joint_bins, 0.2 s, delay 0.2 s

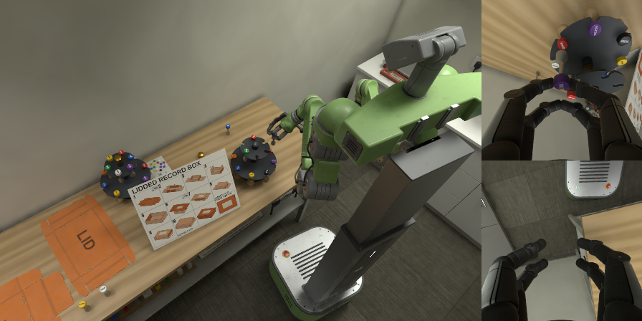R joints 13 -33 58 93 105 164 2, 373 -266 147, 0 0 -100, 0 100 0, 46, tips 18 -31 146, 18 31 147, -18 31 147, -18 -31 147. L joints -30 -20 45 103 79 150 87, 448 153 226, 39 44 -81, -76 65 -1, 16, tips 19 15 146, 18 -17 146, -18 -6 141, -18 4 141. Torso joints 779. Base. Camera -383 772 1324, 54 -30 -79, -44 -90 4

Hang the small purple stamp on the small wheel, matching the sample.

128 129 128 127 128 128 128 93 128 128 128 128 128 128 128 128 128 128 128 128 137 116 115 153 146 113 129 4 128 128 128 128 128 128 128 128 128 128 128 128 128 128 128 128
